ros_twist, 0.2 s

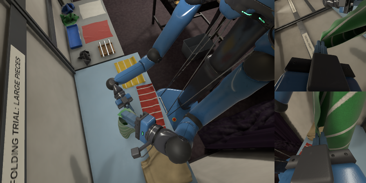R 538 130 1083, -26 93 -25, 96 28 7, 6. L 570 182 1327, 54 -77 -33, 25 53 -81, 2. Base. Camera 550 319 1826, -10 -39 -91, -94 34 -4

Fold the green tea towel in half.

right_twist: {linear: {x: 0.031, y: -0.076, z: 0.022}, angular: {x: -0.22, y: -0.24, z: -0.23}}
right_gripper: {position: 0.001}
left_twist: {linear: {x: 0.030, y: -0.003, z: -0.004}, angular: {x: -0.15, y: 0.10, z: 0.25}}
left_gripper: {position: 0.002}
cmd_vel: {linear: {x: 0.000, y: 0.000}, angular: {z: 0.00}}
